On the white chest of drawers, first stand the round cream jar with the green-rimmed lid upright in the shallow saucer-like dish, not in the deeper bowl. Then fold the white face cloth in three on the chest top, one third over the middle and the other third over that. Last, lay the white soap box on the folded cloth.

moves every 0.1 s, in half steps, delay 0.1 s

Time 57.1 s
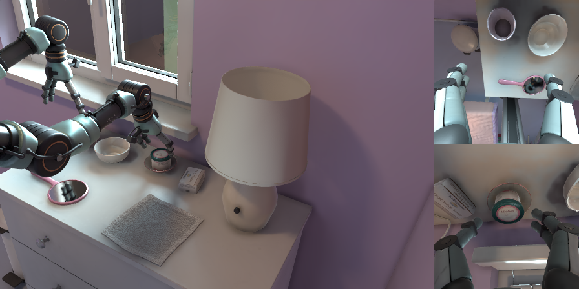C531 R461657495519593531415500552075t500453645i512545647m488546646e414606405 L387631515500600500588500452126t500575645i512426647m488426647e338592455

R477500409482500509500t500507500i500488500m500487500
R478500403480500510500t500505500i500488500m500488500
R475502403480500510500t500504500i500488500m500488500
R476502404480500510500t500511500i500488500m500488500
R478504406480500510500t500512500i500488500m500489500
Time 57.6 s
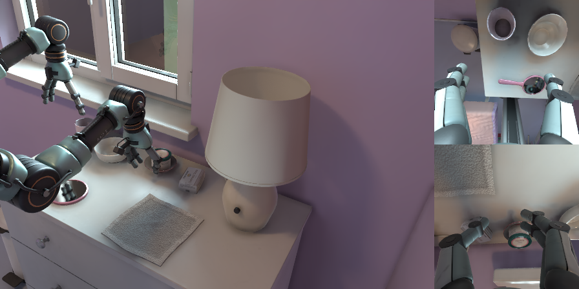C531 R455658471511598515415501552048t500462645i512528647m488528646e412617393 L387630515500600500588500452126t500575645i512426647m488426647e338592455

R476506404479500512500t500512500i500488500m500489500
R477508409480500510500t500512500i500495500m500491500
R482512428485500509500t500512500i500494500m500496500
R488514449489500506500t500505500i500499500m500500501
R491510469492500503500t500503499i500494499m500497499
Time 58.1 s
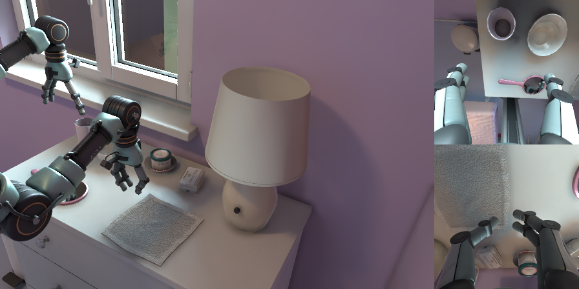C531 R451661450503600501415502552020t500480645i512518647m488518646e411624382 L387630515500600500588500452126t500575645i512426647m488426647e338592455

R495504486t500503500i500498500m500498500
R498502494t500504499i500497499m500497499
Rt500508497i500495498m500495498
R499498498t500501500i500499500m500499500
Rt500503499i500497499m500497499
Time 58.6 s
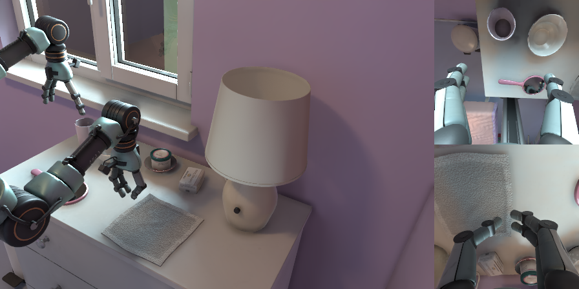C531 R450661448502600499415502552012t500485645i512514646m488514646e411624381 L387630515500600500588500452126t500575645i512426647m488426647e338592455

Rt500498502i500503501m500502501
Rt500501500i500499500m500499500
R497498500t500498501i500503501m500502501
R497498502
hold
Rt500499501
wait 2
R496518498
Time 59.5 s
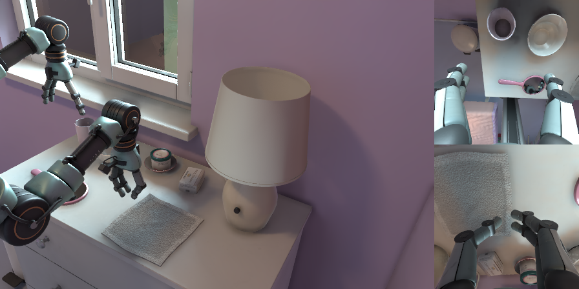C531 R450662449502600499415502552015t500483646i512515646m488515646e411624382 L387630515500600500588500452126t500575645i512426647m488426647e338592455

R494538499
R496548501
R496546501
R497538500
R497528500
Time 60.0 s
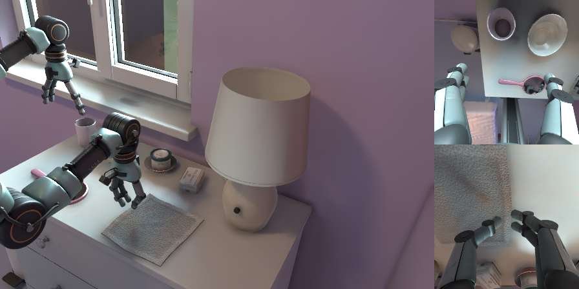C531 R449673449502600499415502552015t500483646i512515646m488515646e409625380 L387630515500600500588500452126t500575645i512426647m488426647e338592455

R497514500
hold
hold
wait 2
R499500498
R499504498
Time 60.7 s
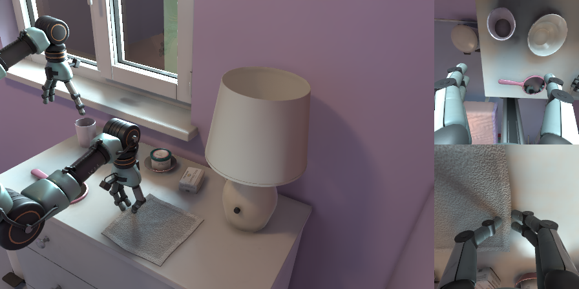C531 R449675449502600499415502552015t500483646i512515646m488515646e409625380 L387630515500600500588500452126t500575645i512426647m488426647e338592455

R498504497
R498504497
R499504498
R499504498
hold
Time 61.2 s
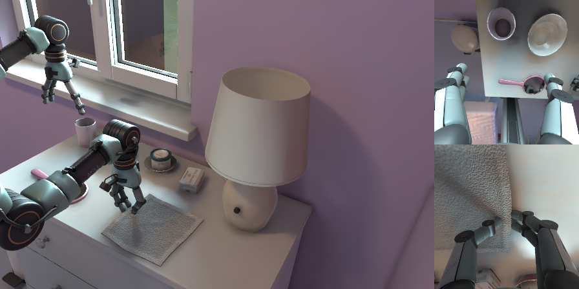C531 R449676449503600499415503552014t500484645i512515646m488515646e409625380 L387630515500600500587500452126t500575645i512426647m488426647e338592455

hold
Rt500505500i500495500m500496500
hold
Rm500496500
Rt500504500i500495500m500496500
Rt500504500i500495500m500496500
Ri500495500m500496500
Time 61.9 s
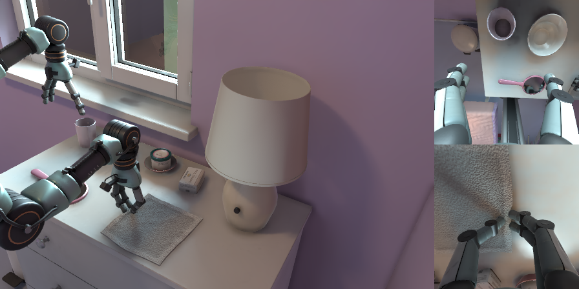C531 R449676449503600499415503552004t500489645i512510647m488511646e409625380 L387630515500600500588500452126t500575645i512426647m488426647e338592455

Rt500504500i500495500m500495500
Rt500502501i500494500m500495500
Rt500499500i500494499m500495500
Ri500493499m500494500
Rm500494500
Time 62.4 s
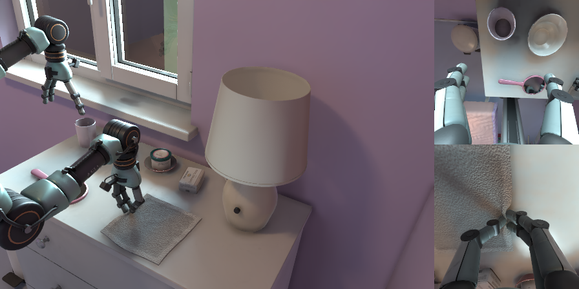C531 R449676449502600499415502552000t500489645i512505648m488505647e409625380 L387630515500600500588500452126t500575645i512426647m488426647e338592455

R499502498t500505499i500495498m500497498
Rt500511496i500492496m500494496
R500504497t500516494i500488494m500491494
Rt500516493m500490495
hold
hold
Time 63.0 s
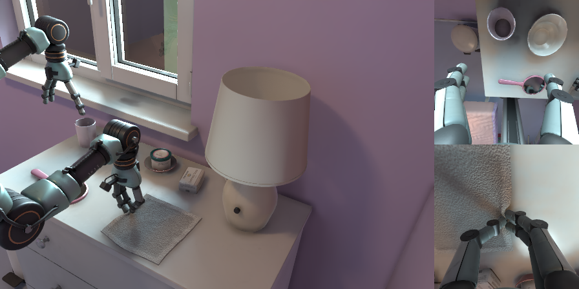C531 R449676449503600499415503552000t500491645i512505648m488504647e409625380 L387630515500600500587500452126t500575645i512426647m488426647e338592455

R502480496500500503500
R508458494501500504500
R521448488503500508500
R532454480507500512500
R544472471512500519500
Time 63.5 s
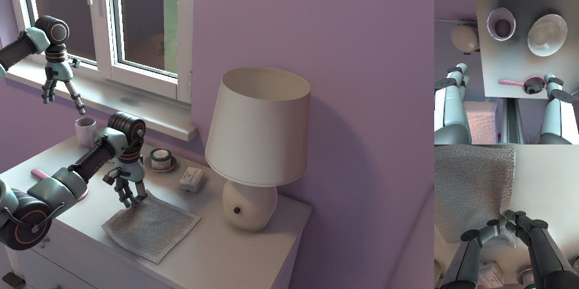C531 R454666446495600503415495552000t500491645i512505648m488504647e416624378 L387630515500600500588500452126t500575645i512426647m488426647e338592455

R548494468514500522500
R550510466514500525500
R547520469514500525500i500487493
R540524474513500520500
R531522478511500517500
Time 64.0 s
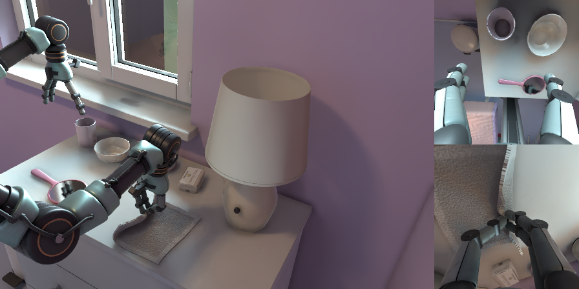C531 R466671439475596514418471550000t500492645i512505648m488505647e433619367 L387630515500600500588500452126t500575645i512426647m488426647e338592455

R517514486506500511500
R508506494504502505500
R500500497
hold
hold
